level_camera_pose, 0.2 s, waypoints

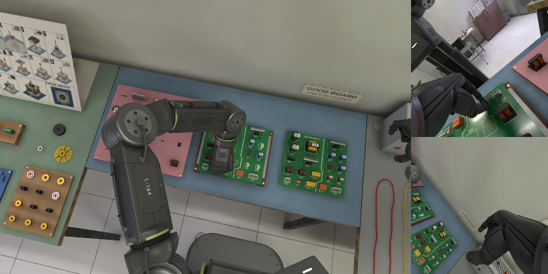R 400 652 205, 0 100 0, -4 0 100, 29, tips 13 10 104, 12 68 105, 6 37 63, -8 34 56, -18 32 50. L 32 970 230, -1 100 -4, 17 4 99, 0, tips 13 -32 104, 14 -47 105, 6 -38 53, -9 -36 47, -18 -35 43. Base. Camera 1009, 0 95 32, 100 0 0
R600663301500600500496500600029t500500500i500500500m500500500r500500500l500500500 L508742307499600496517504599000t500500500i500500500m500500500r500500500l500500500 B500500500

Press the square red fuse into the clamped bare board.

R600663301500600500496500600030r500500499 L508745307499600496517504599000t503475489i505524488m500501500r500500501l501501501
